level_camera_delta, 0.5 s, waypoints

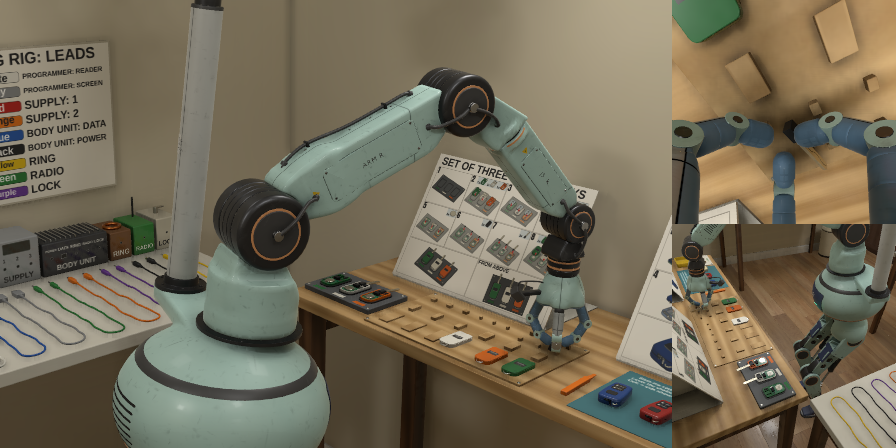R 428 760 1678, 0 100 0, 25 0 97, 19, tips 0 -17 133, 15 9 133, -15 9 133. Base. Camera 770, 0 30 95, 100 -2 0

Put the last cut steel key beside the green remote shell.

R502497497500499500501t500500500i500500500m500500500 B500500500
